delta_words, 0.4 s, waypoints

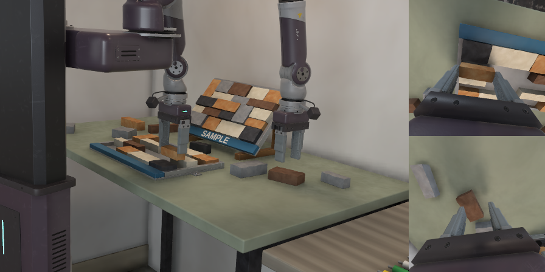R 241 333 1312, 0 100 0, -78 0 -63, 52. L -72 340 1384, -1 100 0, -63 0 78, 78. Base. Camera 413, 1 22 98, 100 -5 0

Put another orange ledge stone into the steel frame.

R right 0 L left 1 down 7 tipaway 0 close 21 B500500500
